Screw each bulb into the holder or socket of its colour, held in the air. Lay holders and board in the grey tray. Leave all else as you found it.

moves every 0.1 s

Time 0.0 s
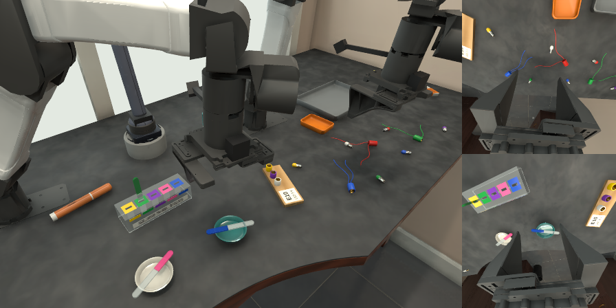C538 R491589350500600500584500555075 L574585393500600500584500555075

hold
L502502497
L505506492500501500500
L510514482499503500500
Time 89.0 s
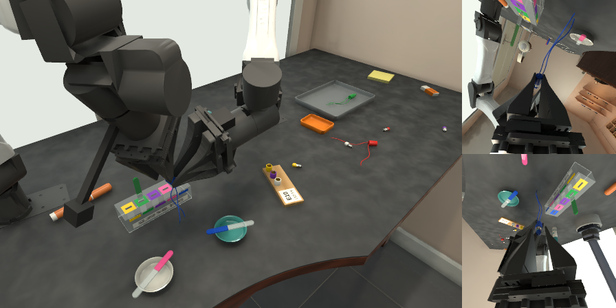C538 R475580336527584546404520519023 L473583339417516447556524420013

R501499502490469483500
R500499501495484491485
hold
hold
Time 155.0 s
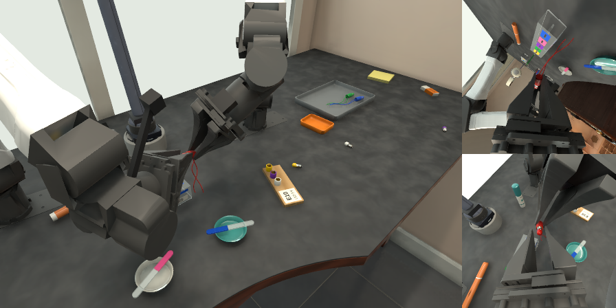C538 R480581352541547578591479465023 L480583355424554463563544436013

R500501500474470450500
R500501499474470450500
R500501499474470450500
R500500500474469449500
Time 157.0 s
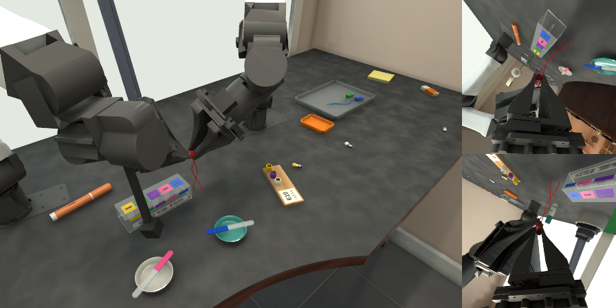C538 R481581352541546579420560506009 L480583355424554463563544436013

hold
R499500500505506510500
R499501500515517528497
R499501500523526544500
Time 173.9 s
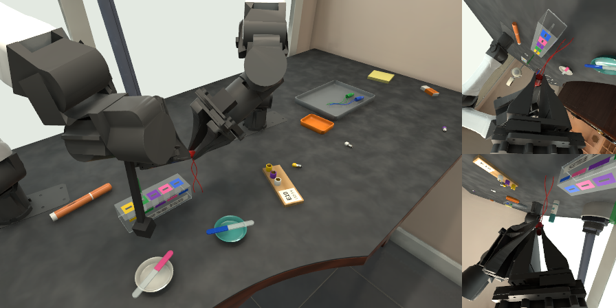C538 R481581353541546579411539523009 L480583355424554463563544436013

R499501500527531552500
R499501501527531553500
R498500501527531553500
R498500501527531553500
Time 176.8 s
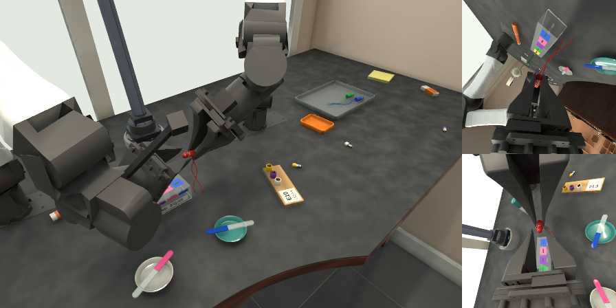C538 R480580351541547578574534441023 L480583355424554463563544436013

R496494491497496493500
R497496494
R498497497499499498500
R500499499
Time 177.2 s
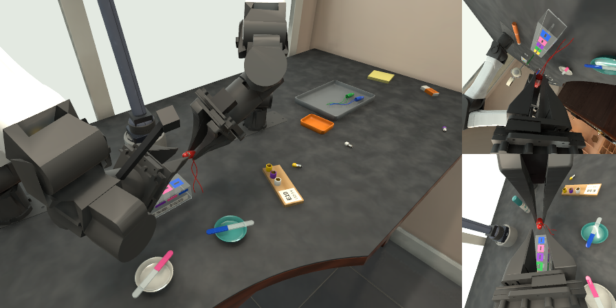C538 R479579350541547578577529443023 L480583355424554463563544436013

hold
hold
R500500500
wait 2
L505494502501497499500
L511487504503493498500
L526485509506483497500
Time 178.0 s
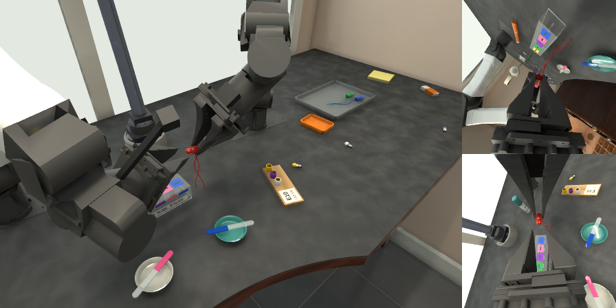C538 R479579350541547578577529443023 L483580356427556460567544440013

L542488516509472496500
L554491522511464496500
L559495525511461497500
L559497528511461497500
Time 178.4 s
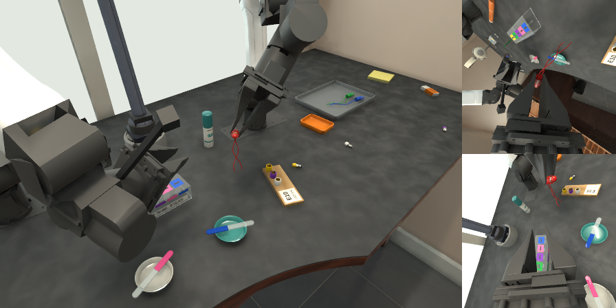C538 R479579350541547578577529443023 L503577364453566441587546482013

L558498531512461498500
L556499533511462499500
L554501535511463500500
L550500535510465501500
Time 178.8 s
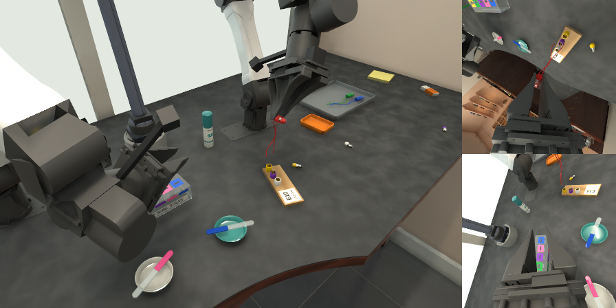C538 R479579349541547578577529443023 L524577376486576436585543532013

L547499536509466501500
L545498537509467502500
L543498538508468502500
L541498538508468502500
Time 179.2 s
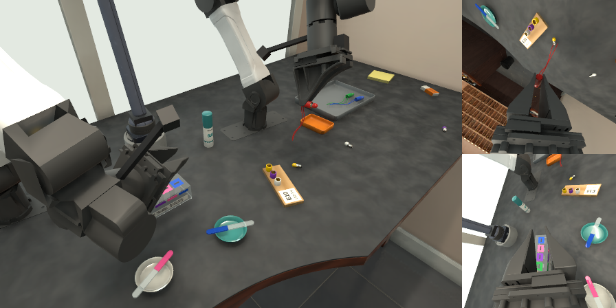C538 R479579350541547578577529443023 L542576390510582444563538568013

L540498540508468502500
L541498544508466503500
L541498548508465503500
L540498551509464504500
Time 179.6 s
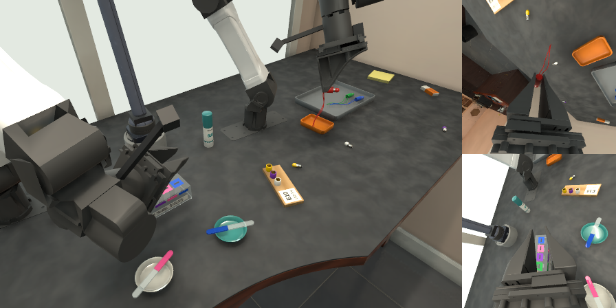C538 R479579349541547578577529443023 L558576407529588463525531592013

L539498554509463505500
L537498556508462505500
L534498557508461505500
L532498558508461505500
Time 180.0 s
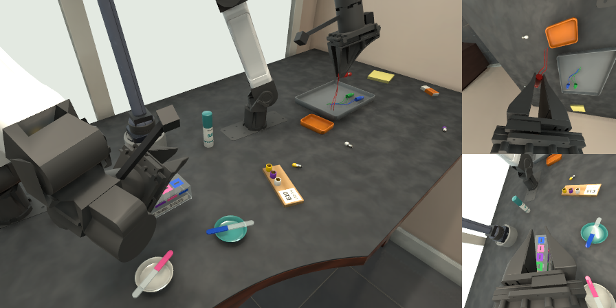C538 R479579350541547578577529443023 L572575427536593489476520595013

L531498559508461505500
L528500559508461506500
L525504558507461506500
L522514554507463506500
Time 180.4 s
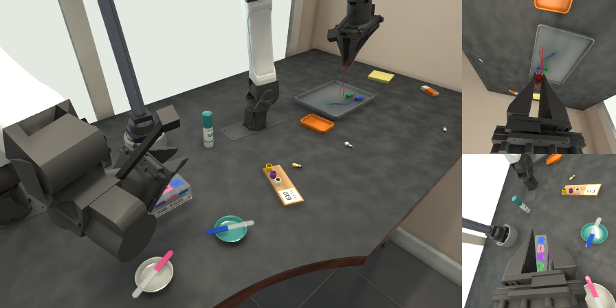C538 R479579350541547578577529443023 L583575449528595516432508573013

L518524548506468505500
L511528531504479503500
L505528515
L505531512
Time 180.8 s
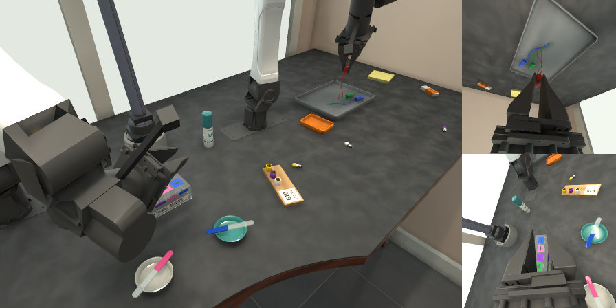C538 R479579350541547578577529443023 L587586460520595526416503554013

L508534517
L511535526
L513535532501500500500
L514533536
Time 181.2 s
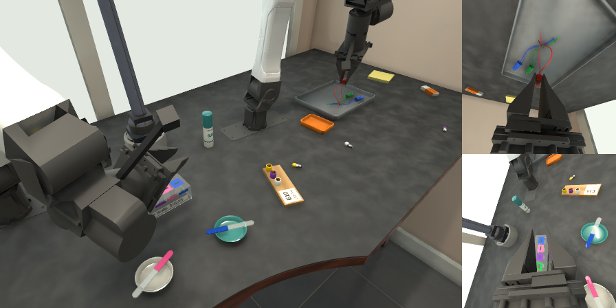C538 R479579349541547578577529443023 L591599470520594527416502554013

L514530535
L511525528
L508521521
L504516512
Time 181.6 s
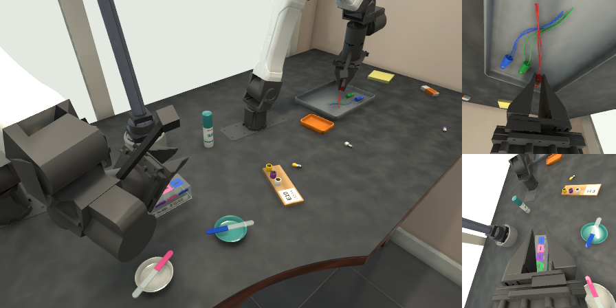C538 R479579350541547578577529443023 L595608480520594527416502554013

L502512506500500500510
L501507502
hold
hold
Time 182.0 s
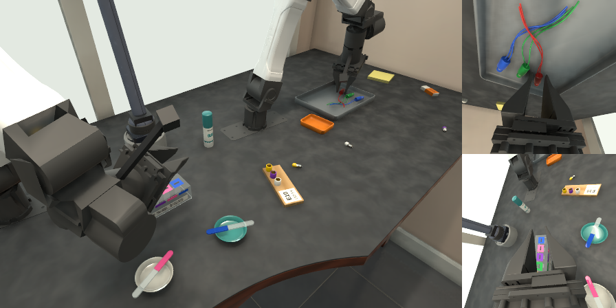C538 R479579350541547578577529443023 L595610481519594527416502554023

L500501500
hold
hold
hold
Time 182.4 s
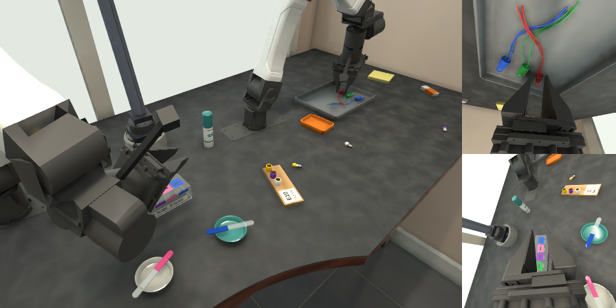C538 R479579349541547578577529443023 L595610481519594527416502554023

hold
hold
L500492500
L499482497500502500500
L496471484499508501500
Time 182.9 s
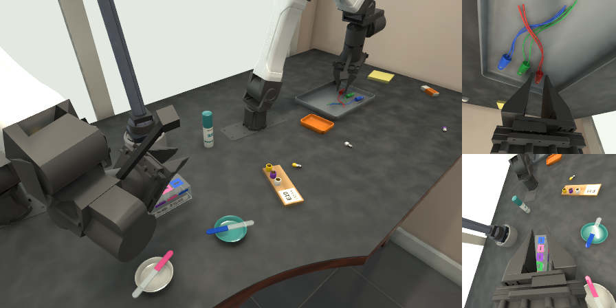C538 R479579349541547578577529443023 L595607480520594527416502555023

L492466468499516502539
L488472451498524503500
L484481440498529503500
L480491435497532504500
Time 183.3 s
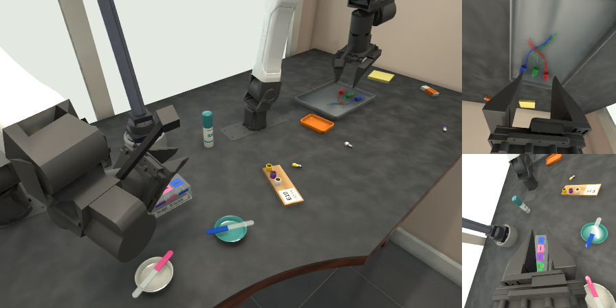C538 R479579350541547578577529443023 L591597464523595519434501575062

L479496435498532504500
L476500436498532504500
L474501437499531504500
L471502439499531505500
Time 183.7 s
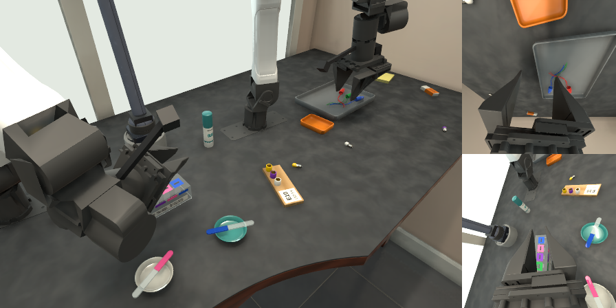C538 R479579350541547578577529443023 L583596440523597507470501595062

L470502441500530505500
L468501444500529505500
L468501446500528504500
L467501449500528504500
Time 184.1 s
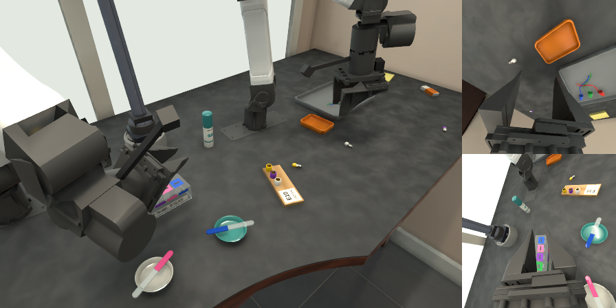C538 R479579350541547578577529443023 L571597418519598498507500600062

L468502453500527504500
L467502455501527504500
L466502455501527504500
L464501456501526504500
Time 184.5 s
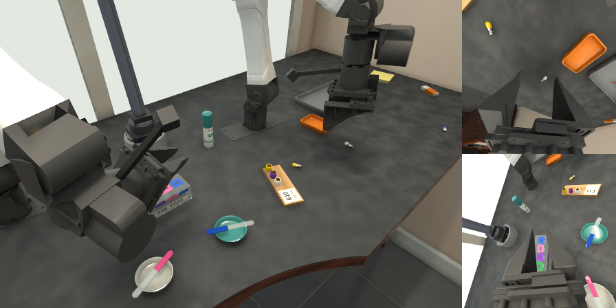C538 R479579350541547578577529443023 L559598401512599493541501591062

L464502458502526503500
L462503459502528503500
L461503459502529504500
L460504460503529504500
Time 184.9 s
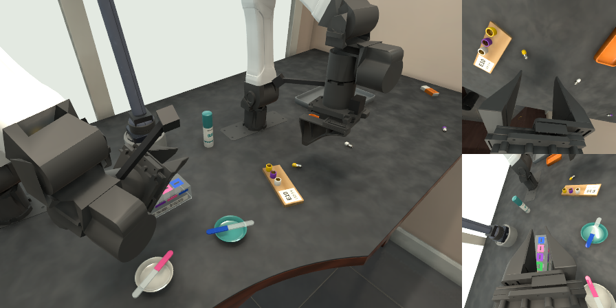C538 R479579350541547578577529443023 L545599385505600492570502571062

L458505460503530503500
L456510462504531503500
L459515466504530503500
L472519477503521502500
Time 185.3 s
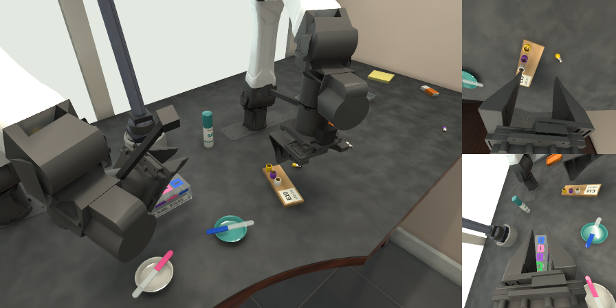C538 R479579350541547578577529443023 L530602370499600495592503539062

L486520489501511501500
L495514496
L499507499
L500502500
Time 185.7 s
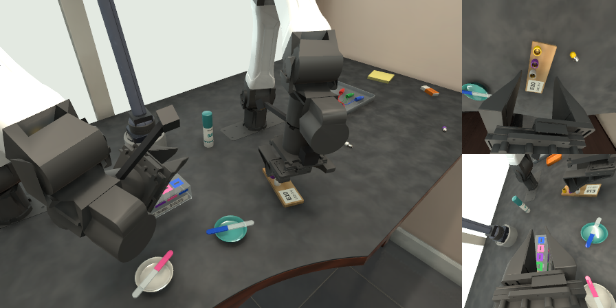C538 R479579350541547578577529443023 L526607367498600496595504531062

hold
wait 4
L500504500
L500508499
L499514499
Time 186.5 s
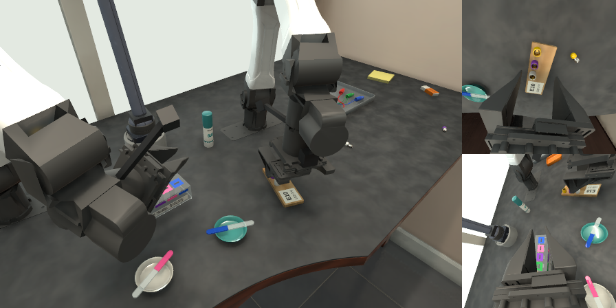C538 R479579349541547578577529443023 L526609367498600496595503530062

L499518500
L499518500
L500513500
L500507500
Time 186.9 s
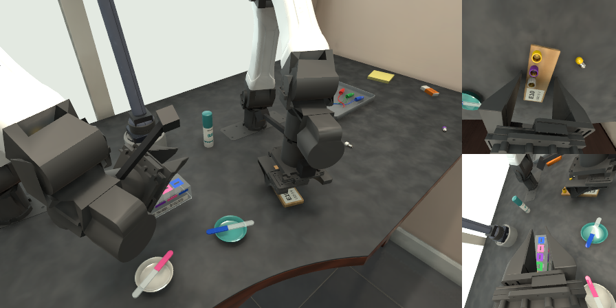C538 R479579349541547578577529443023 L526615367498600496595503530062

hold
hold
L500501500500499500460
L500501500500499500460
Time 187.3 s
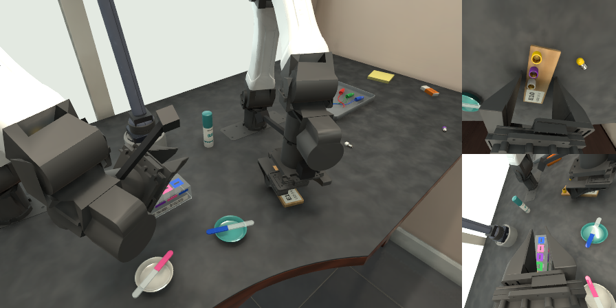C538 R479579349541547578577529443023 L526615367498600496595503531051

L498501500500500501460
L499501500500500501490
L499501500500500501490
L498501500500500501490
L499501500
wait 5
R498497494497499497500 L499493500
R497493488494497492500 L498482499500501501500
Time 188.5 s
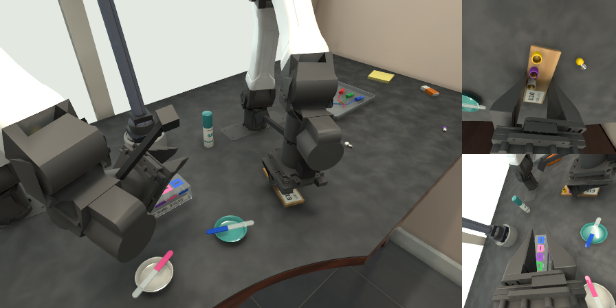C538 R479579349541547578577527443023 L526615367498600497595503531043

R501492486486492482500 L494465497498504502500
R506494488478488473500 L489453494494508505500
R510497490473485467500 L479455489489517508500
R512498491471485466500 L470465485484526511500
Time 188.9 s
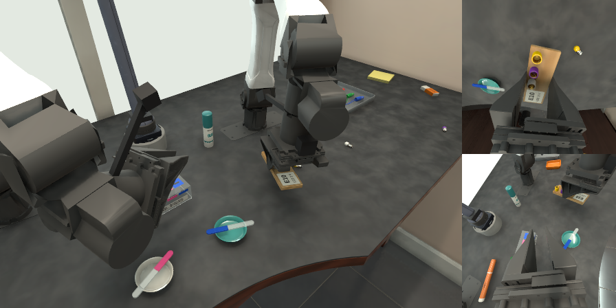C538 R480576344546552572587488452023 L522600365492599490597510520043

R513498491470485466500 L464475482480532512500
R514499492469485466513 L463481482478534512500
R515499492468485466500 L463484482477533511500
R516498491467485466500 L464485484477532510500
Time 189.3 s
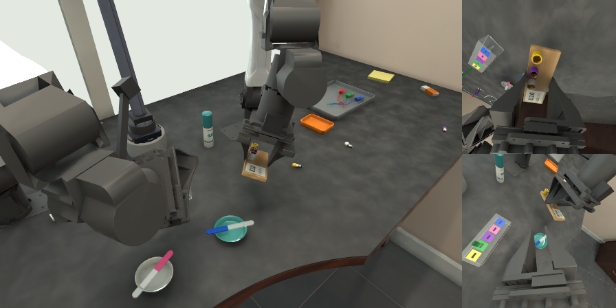C538 R485576341558556560577438484023 L509592358469591472594524474043

R517497492467486467500 L470487488481526508500
R518499495468487470500 L478490492486519506500
R517502502476491478500 L487494495491511504500
R514506508485494486500 L494497498496505502500
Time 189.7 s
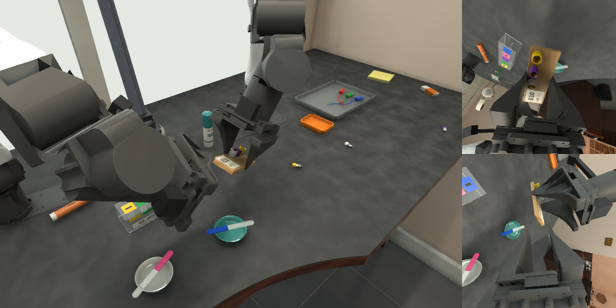C538 R492576339570553548547415524036 L500588355453581465581523446043

R508505508
R503502504497499497500
L499499499
hold
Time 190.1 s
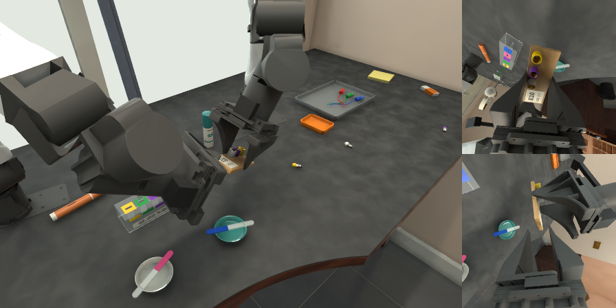C538 R494577342572552547542414530036 L500588354453581465580523445043

hold
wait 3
R505504506
R509509513499499500500
R511512518
